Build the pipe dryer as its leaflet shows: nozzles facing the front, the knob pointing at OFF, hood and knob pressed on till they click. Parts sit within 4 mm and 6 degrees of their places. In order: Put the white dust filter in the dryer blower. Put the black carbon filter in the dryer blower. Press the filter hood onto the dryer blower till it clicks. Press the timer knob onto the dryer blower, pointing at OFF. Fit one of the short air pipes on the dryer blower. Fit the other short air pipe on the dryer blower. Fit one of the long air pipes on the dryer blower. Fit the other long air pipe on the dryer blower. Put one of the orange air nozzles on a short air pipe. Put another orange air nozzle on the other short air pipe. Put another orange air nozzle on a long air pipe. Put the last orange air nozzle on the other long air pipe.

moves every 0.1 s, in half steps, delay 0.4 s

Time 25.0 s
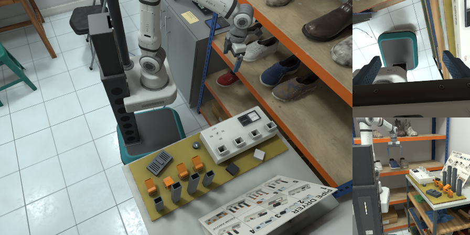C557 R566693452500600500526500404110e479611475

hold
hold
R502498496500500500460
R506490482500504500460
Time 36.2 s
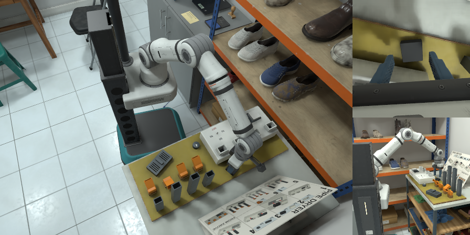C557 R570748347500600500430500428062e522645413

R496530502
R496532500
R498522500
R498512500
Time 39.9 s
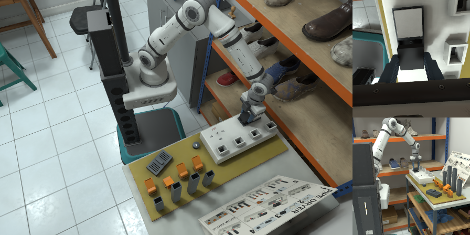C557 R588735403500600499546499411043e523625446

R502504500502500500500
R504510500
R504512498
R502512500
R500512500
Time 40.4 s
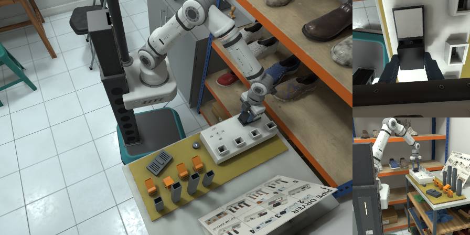C557 R588735404501600500546499411043e524625446

R500512500
R500514500
R500514500
hold
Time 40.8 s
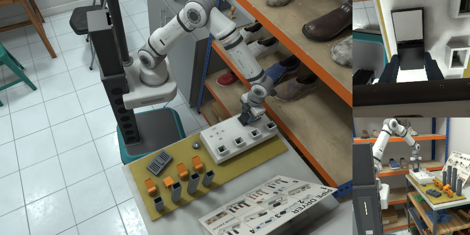C557 R588738403500600500546500411043e525626445

hold
R500502500500500500512
hold
hold
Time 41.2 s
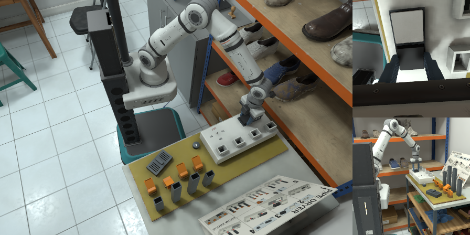C557 R588740403501600500546500411043e526627444

hold
hold
R500500500
hold
hold
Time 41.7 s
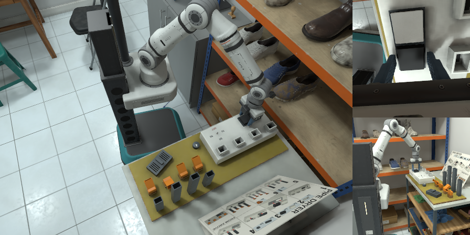C557 R589741403501600500546500411055e526627444

R498478500
R490458496500502500500
R462456481500512500500
R435470467500522500500
R417486456500528500500
R407500454500530500500
R405508452500530500500
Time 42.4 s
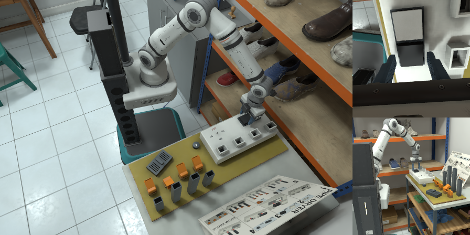C557 R587735403501600500545500411055e522624445

R405510452500530502500
R405510454500532502500
R405510454500532502500
R407512452500530500500
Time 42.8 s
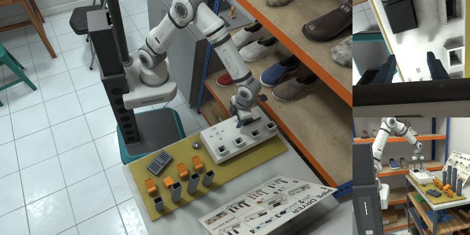C557 R568733393501600500525500403055e511620443

R407512452500530500500
R405512452500530502500
R405510452500532502500
R407510452500532502500
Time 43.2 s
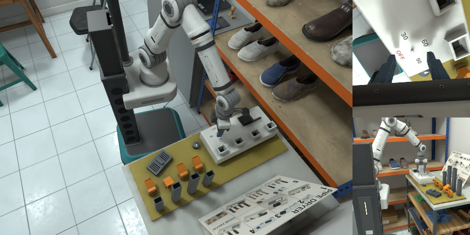C557 R550735384501600500504500400055e505618440

R407512454500530502500
R407512454500530502500
R407512452498530500500
R407512452498530500500
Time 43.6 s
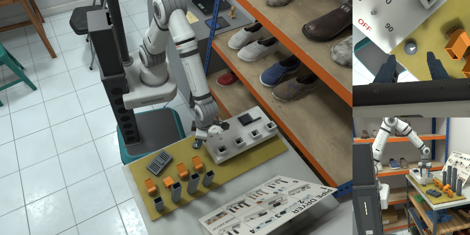C557 R530738374501600501481501402055e497618435

R407516454500530502500
R419520458500528502500
R435522465500522502500
R454524479500514502500
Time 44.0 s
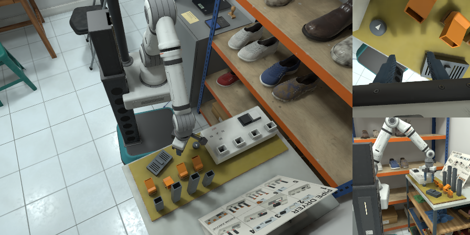C557 R509740363501600500459501409055e490620429

R472524487498508500500
R488516494498504500500
hold
hold
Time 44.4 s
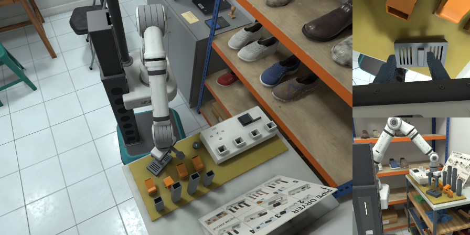C557 R491744354501600501441501419055e483623422

hold
R498508504500500500479
R496518508
R498520506
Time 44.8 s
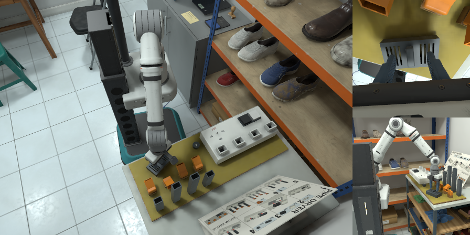C557 R488748352501600500438500422055e481625419

R500516502
R500508500
hold
hold
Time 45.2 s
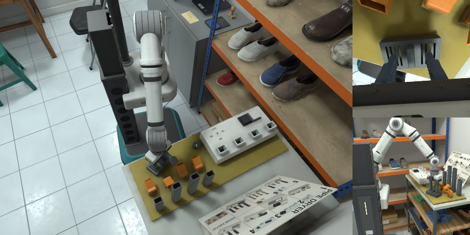C557 R487750353501600500438500422046e481626418

R500500500500500500466
hold
hold
hold
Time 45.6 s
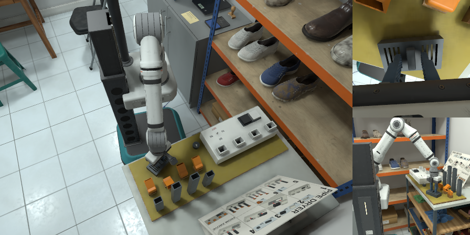C557 R487752354501600500438500422034e481626417

hold
hold
R500496500
R504478502
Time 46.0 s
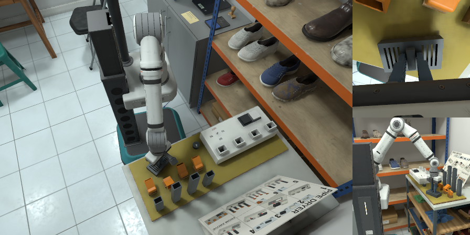C557 R487752353501600500438500422014e481626417

R510456504500502500500
R528440513500504500500
R548434523500506500500
R567438533500508500500
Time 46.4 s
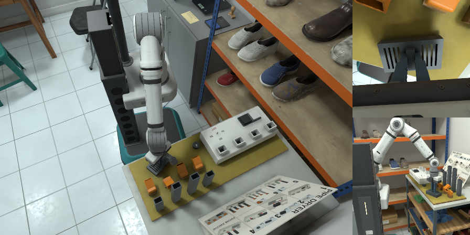C557 R487751354501600500438500422013e481626417

R577446540500508500500
R585460542502508500500
R589470544502510500500
R593480546500510500500
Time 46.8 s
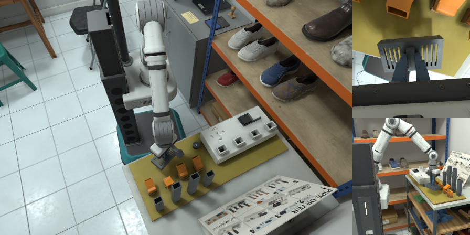C557 R497737358501600499434500424013e484619429

R593484548500510498500
R593490548500510498500
R593492546500512498500
R595492546502512498500
